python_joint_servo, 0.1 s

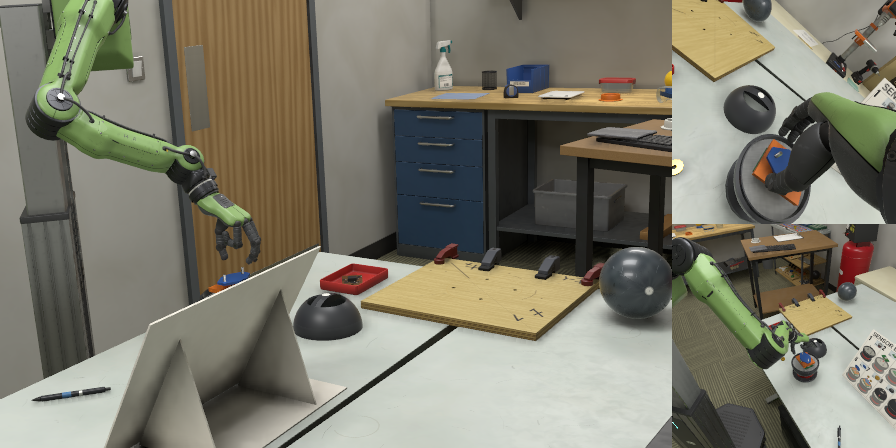R joints -34 46 104 -49 75, 302 -449 905, 1 -2 -100, 75 -66 2, 55, tips 15 12 124, 23 82 126, 6 81 125, -10 40 66. Torso joints 904. Base. Camera 133 -2298 1446, 20 95 -25, 97 -22 -5
arm.servo_j([-0.591, 0.803, 1.807, -0.847, 1.309])
arm.gripper.move(0.055)
arm.move_thumb(0.015, 0.012, 0.124)
arm.move_index(0.023, 0.082, 0.126)
arm.move_middle(0.006, 0.081, 0.125)
arm.move_ring(-0.010, 0.040, 0.066)
torso.move(0.904)
base.move(0.000, 0.000, 0.000)

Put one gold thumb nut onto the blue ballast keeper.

arm.servo_j([-0.505, 0.655, 1.741, -0.778, 1.070])
arm.gripper.move(0.047)
arm.move_thumb(0.015, 0.013, 0.124)
arm.move_index(0.023, 0.081, 0.126)
arm.move_middle(0.006, 0.080, 0.125)
arm.move_ring(-0.010, 0.040, 0.067)
